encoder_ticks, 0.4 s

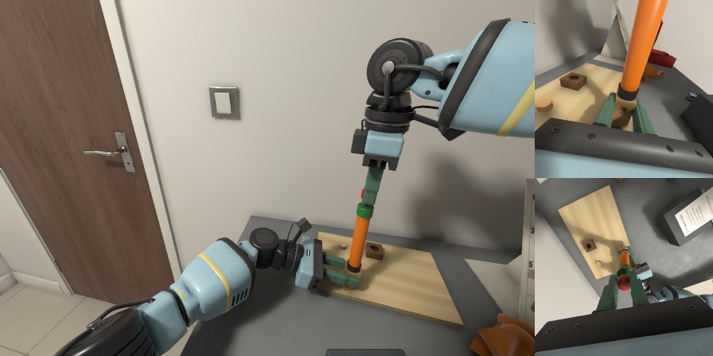R joints 150 28 -103 74 -66 98 -21, 579 -188 257, 0 0 -100, -91 41 0, 21. L joints 94 -4 -66 43 133 -58 93, 575 -189 51, -19 -96 -19, -98 19 0, 28. Torso joints 354. Base. Camera 223 0 466, 90 0 -45, 0 -100 0
3753,2366,875,2891,1299,3162,1812,21,3117,2000,1296,2536,3559,1384,3101,28,354,0,0,2048

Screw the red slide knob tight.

3781,2361,816,2898,1332,3126,2378,0,3118,2000,1296,2536,3558,1382,3099,0,354,0,0,2048
